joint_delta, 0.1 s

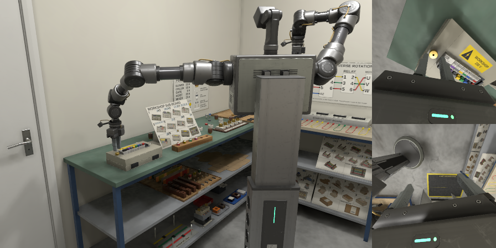R joints -29 147 60 115 -77 48 100, 417 -259 532, 0 0 -100, 90 -44 0, 110. L joints 68 99 -109 73 -52 14 -40, 172 786 112, 0 0 -100, 95 -30 0, 28. Torso joints 899. Base. Camera -1313 387 635, 97 1 -25, 1 -100 -1

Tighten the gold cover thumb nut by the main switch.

R496498501506504495507500 L574500442491487491772500 T504 B500500500
